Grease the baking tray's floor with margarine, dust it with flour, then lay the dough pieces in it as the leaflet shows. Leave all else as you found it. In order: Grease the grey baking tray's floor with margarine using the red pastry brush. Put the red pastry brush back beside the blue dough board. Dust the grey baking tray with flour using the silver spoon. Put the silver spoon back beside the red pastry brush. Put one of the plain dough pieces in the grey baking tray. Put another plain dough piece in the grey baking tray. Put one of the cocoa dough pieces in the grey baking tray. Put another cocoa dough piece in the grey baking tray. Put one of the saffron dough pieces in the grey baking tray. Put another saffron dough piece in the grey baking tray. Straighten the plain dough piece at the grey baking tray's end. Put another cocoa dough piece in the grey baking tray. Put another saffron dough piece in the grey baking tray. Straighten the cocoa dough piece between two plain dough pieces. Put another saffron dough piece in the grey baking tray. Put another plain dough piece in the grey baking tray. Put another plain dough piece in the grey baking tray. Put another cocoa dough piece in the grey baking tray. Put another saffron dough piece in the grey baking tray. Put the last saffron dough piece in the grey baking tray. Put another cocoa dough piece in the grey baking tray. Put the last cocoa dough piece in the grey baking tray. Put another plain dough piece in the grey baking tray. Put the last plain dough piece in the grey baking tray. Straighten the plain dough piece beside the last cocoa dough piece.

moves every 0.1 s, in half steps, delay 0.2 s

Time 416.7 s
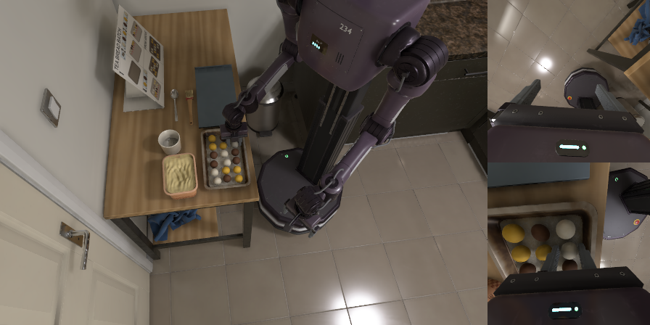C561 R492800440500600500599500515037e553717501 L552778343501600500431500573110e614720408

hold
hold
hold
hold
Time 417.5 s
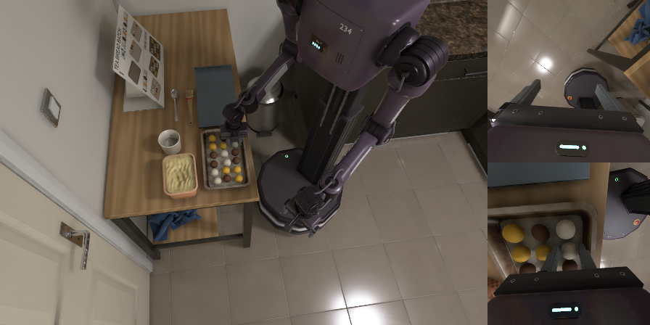C561 R492800440500600500599500515037e553717501 L552778343501600500431500573110e614720408

R501422499500500500533
R505412490497498497500
R507416481495498494500
R507420469495498491500
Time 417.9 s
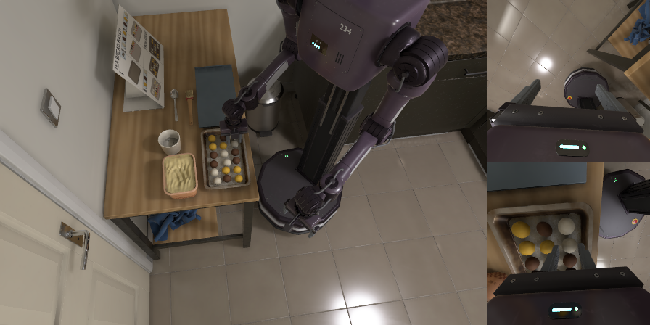C561 R492792440500600500599500515037e553716504 L552778343501600500431500573110e614720408

R506420462498498491500e490506471
R508422461500498494500e479508476
R508422464503498497500e464510484
R506422465504502504500
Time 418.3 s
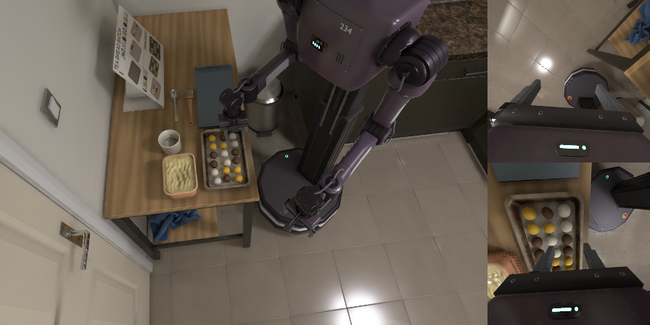C561 R493773434505600497598495517064e553717501 L552778343501600500431500573110e614720408

R505428466504504513500
R504458480504504510500
R502486496
hold
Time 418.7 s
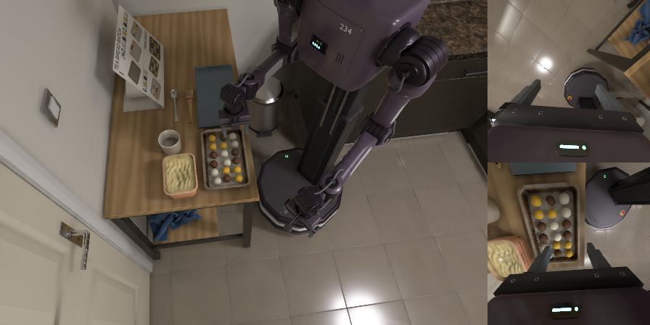C561 R494757425501600499599499516070e542719500 L552778343501600500431500573110e614720408

hold
hold
hold
R501500501
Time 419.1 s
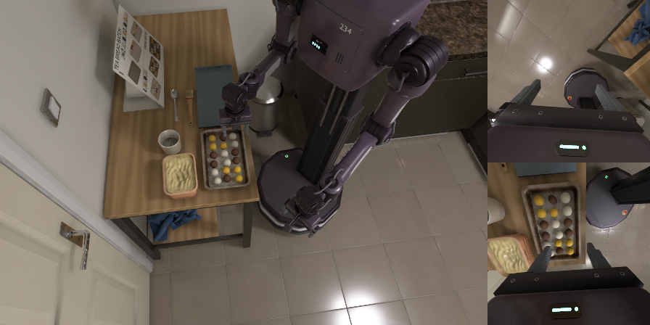C561 R494755425500600500599500515070e540719500 L552778343501600500431500573110e614720408

hold
hold
hold
hold
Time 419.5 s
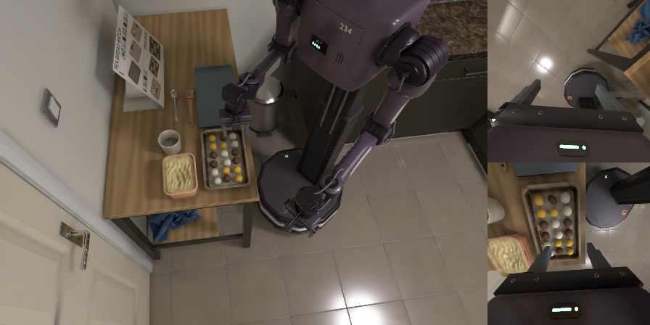C561 R494755425500600500599500515070e540719500 L552778343501600500431500573110e614720408

hold
hold
hold
hold
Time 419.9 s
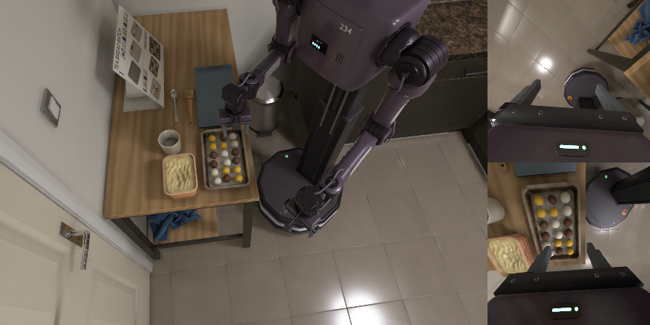C561 R494755425500600500599500515070e540719500 L552778343501600500431500573110e614720408

done
